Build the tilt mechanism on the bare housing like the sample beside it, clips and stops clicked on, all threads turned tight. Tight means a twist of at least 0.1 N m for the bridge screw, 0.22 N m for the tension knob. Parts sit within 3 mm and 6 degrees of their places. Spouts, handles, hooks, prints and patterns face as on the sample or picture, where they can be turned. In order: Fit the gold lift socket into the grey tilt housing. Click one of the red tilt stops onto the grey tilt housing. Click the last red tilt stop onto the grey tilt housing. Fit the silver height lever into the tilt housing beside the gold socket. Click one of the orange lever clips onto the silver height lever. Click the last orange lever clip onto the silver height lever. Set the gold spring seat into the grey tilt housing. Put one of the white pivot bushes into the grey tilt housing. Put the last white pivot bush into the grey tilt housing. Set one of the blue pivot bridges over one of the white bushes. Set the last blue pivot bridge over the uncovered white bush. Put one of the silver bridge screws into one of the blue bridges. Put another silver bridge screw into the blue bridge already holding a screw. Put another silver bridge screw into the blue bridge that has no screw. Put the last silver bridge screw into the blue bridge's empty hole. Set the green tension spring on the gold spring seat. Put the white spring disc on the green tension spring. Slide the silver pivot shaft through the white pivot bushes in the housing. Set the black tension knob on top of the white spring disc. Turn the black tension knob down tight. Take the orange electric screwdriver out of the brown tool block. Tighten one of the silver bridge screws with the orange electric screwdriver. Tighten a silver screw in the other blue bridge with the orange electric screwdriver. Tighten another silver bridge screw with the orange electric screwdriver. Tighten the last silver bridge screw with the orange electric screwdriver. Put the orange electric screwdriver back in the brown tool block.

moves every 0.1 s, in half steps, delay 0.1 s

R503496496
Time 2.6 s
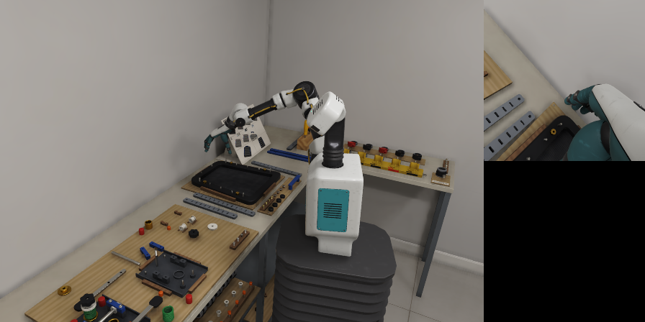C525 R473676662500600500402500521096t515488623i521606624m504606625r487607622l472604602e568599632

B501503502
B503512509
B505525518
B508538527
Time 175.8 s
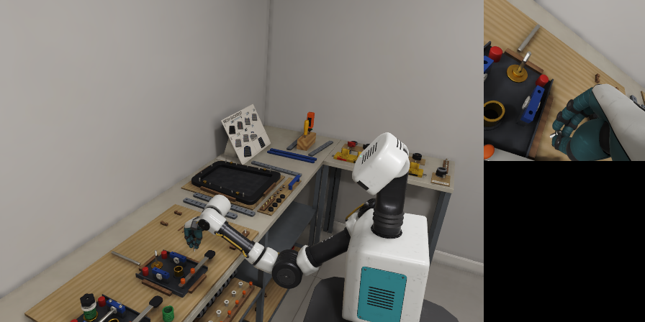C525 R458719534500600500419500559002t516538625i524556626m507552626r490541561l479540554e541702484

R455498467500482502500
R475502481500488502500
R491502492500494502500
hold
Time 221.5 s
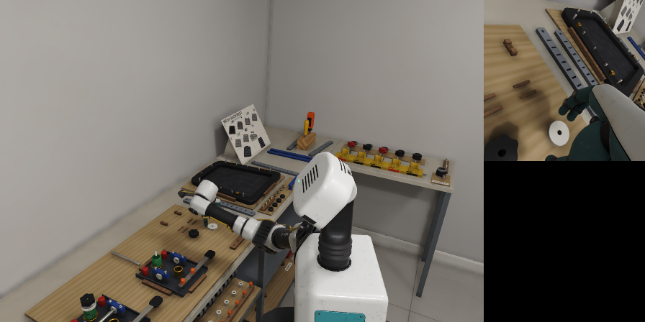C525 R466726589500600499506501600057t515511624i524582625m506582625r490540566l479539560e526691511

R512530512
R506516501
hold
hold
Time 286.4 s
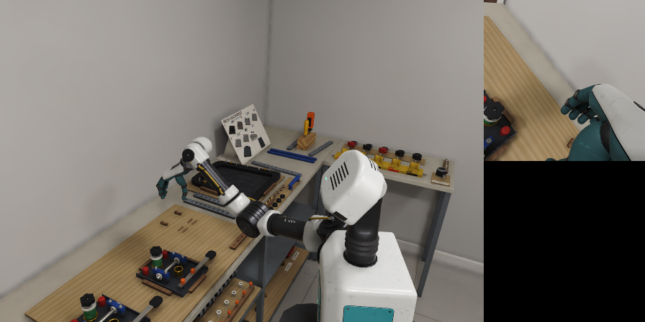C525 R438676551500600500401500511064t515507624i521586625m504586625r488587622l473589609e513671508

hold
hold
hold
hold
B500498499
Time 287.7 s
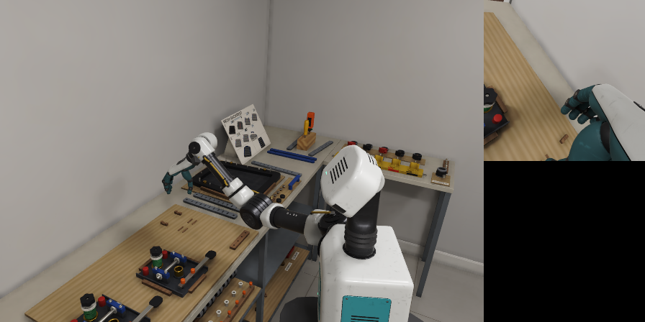C525 R442675561500600499400500506064t515507624i521586625m504586625r488587622l473589609e516669517

B499475495
B499473494
B499471494
B499469493
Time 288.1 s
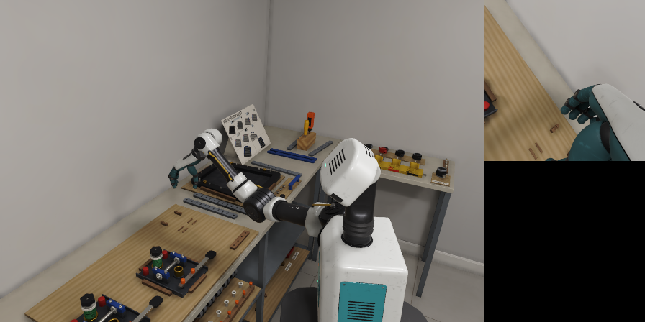C525 R445676572500600499400500508064t515507624i521586625m504586625r488587622l473589609e520669528

B498466493
B499464492
B499462492
B499460491
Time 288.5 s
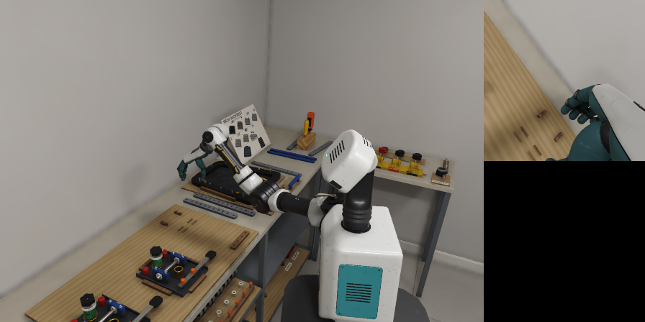C525 R452675590500600499401500510064t515507624i521586625m504586625r488587622l473589609e525669543

B498459491
B498457490
B498455490
B498453490
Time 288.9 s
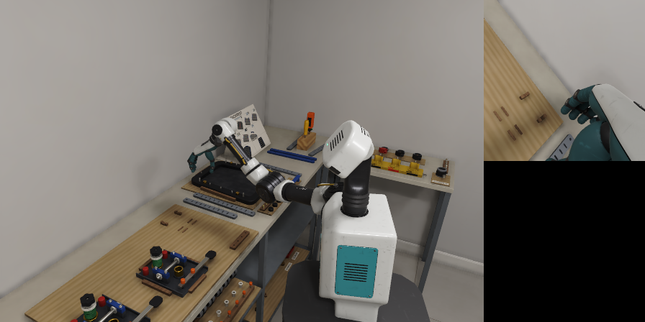C525 R460675610500600499401500513064t515507624i521586625m504586625r488587622l473589609e532669561

B498452490
B498450489
B498449489
B498448488
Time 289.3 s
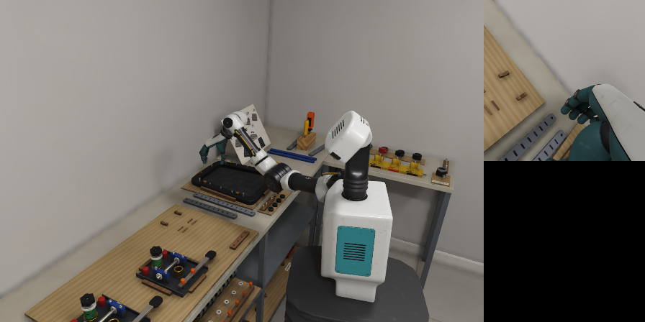C525 R471676633500600499401500516064t515507624i521586625m504586625r488587622l473589609e541669582

B498446488
B498445488
B498445488
B498443487
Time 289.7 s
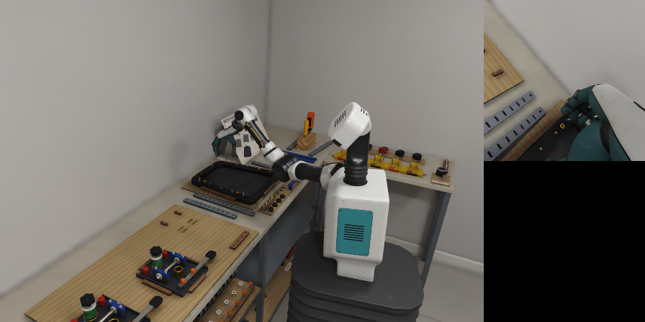C525 R481675655500600499402500519064t515507624i521586625m504586625r488587622l473589609e551669605

B498443488
B498442487
B497441487
B497441487
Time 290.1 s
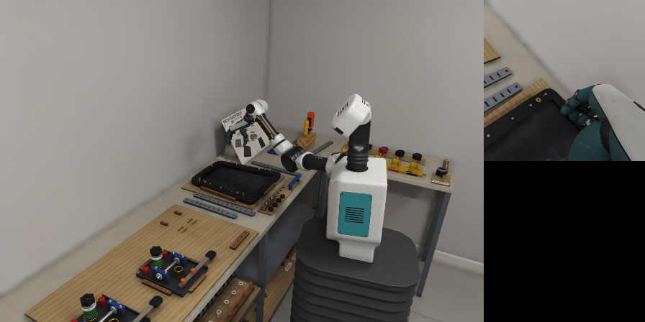C525 R496675685500600499403500523064t515507624i521586625m504586625r488587622l473589609e562669629

B498441488
B498440487
B498441487
B497441487
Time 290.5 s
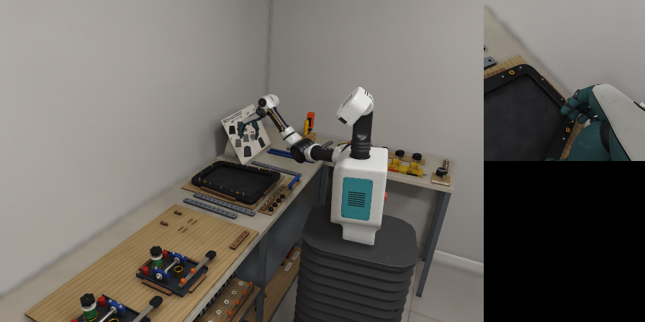C525 R512675712500600499404500527064t515507624i521586625m504586625r488587622l473589609e576669654

B497442487
B497440487
B498441487
B498442487
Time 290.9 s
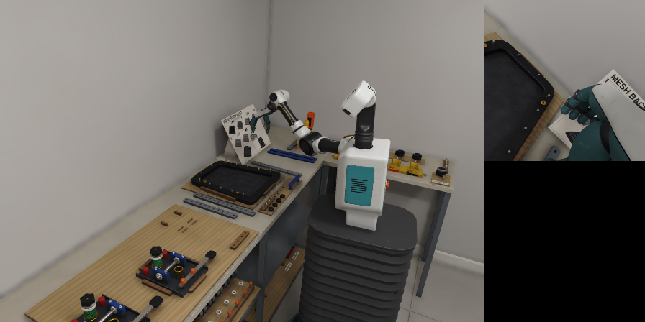C525 R529675738500600500405500530064t515507624i521586625m504586625r488587622l473589609e590669678

B498442487
B498444488
B498444488
B498445488
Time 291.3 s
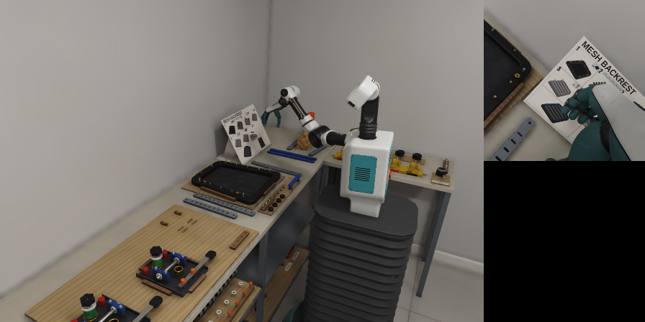C525 R546676764500600499406500534064t515507624i521586625m504586625r488587622l473589609e605669701

B498446488
B498447488
B498449488
B498450489
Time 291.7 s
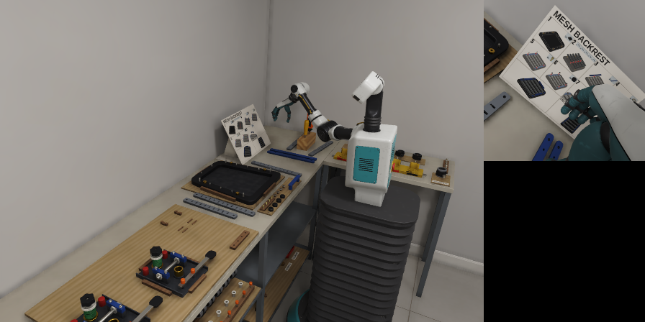C525 R561675785500600499407500537064t515507624i521586625m504586625r488587622l473589609e620669722

B498451489
B498452490
B498454490
B498455490
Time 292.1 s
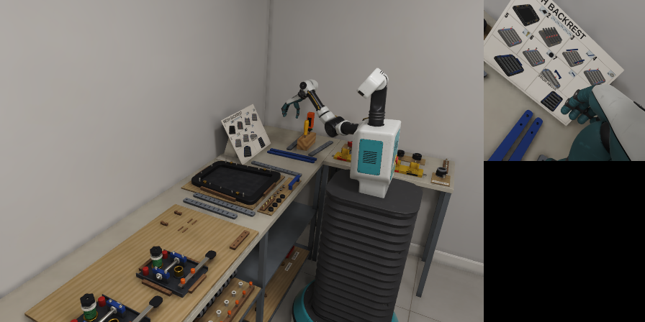C525 R579675808500600499408500540064t515507624i521586625m504586625r488587622l473589609e634669741

B498457490
B498458491
B499461492
B499462492
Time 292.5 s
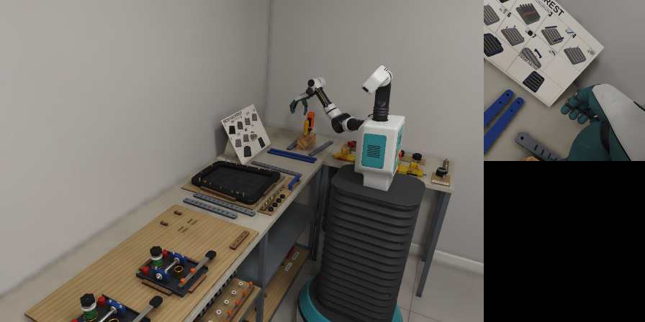C525 R594676825500600499410500543064t515507624i521586625m504586625r488587622l473589609e646669757

B499465492
B499467493
B499469493
B499472494
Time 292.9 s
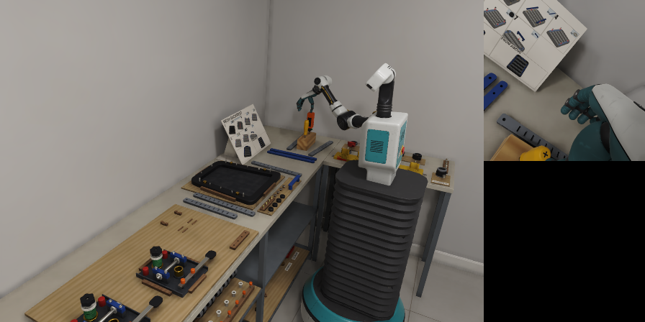C525 R606676840500600499411500545064t515507624i521586625m504586625r488587622l473589609e657669770

B499474494
B499476495
B499479495
B499481496
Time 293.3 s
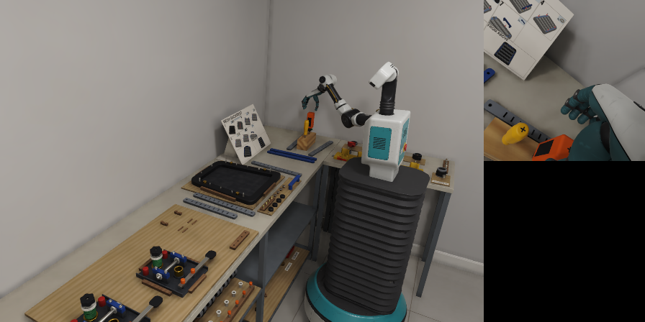C525 R615676850500600499411500546064t515507624i521586625m504586625r488587622l473589609e665669779

B500483496
B500486497
B500488497
B500491498
